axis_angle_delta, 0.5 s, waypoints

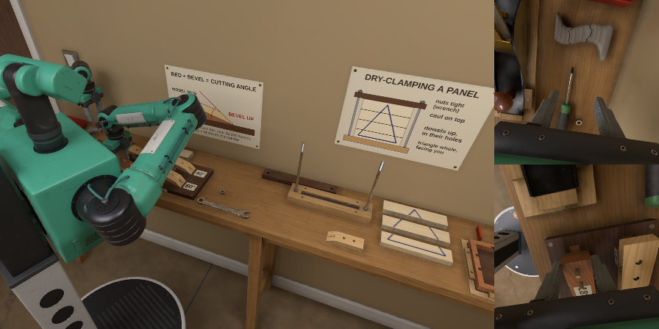R 326 259 57, -1 1 -100, 93 36 0, 43. L 373 537 139, 1 0 -100, 93 36 1, 54. Base. Camera -112 -822 885, 59 52 -62, 68 -73 2

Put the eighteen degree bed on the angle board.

right position: 0.0 0.0 -0.2; gripper: 5.8
left position: 0.0 0.0 0.0
base: 0.0 -0.1 0.0
